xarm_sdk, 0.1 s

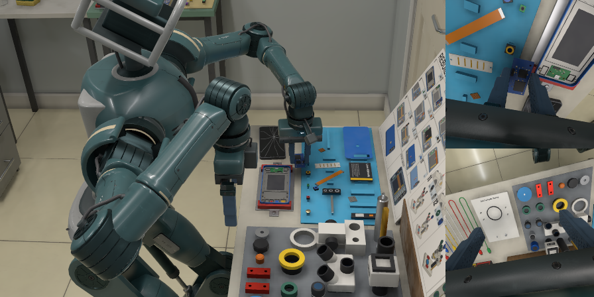R 270 -306 327, 0 0 -100, -1 100 0, 110. L 382 207 46, -1 9 -100, -99 -11 0, 28. Base. Camera 397 -1193 1061, -13 81 -57, 99 11 -6
right.set_servo_cartesian([270.2, -305.9, 326.9, 179.8, -0.2, -179.5])
right.set_gripper_position(850)
left.set_servo_cartesian([382.1, 207.4, 45.6, 179.9, 5.3, -83.8])
left.set_gripper_position(213)
base.move(0.0, 0.0, 0.0)

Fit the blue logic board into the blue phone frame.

right.set_servo_cartesian([270.4, -305.8, 326.8, 179.8, -0.2, -179.5])
left.set_servo_cartesian([370.1, 181.0, 45.6, 180.2, 4.2, -65.3])
left.set_gripper_position(202)
base.move(-0.2, 0.1, 0.0)
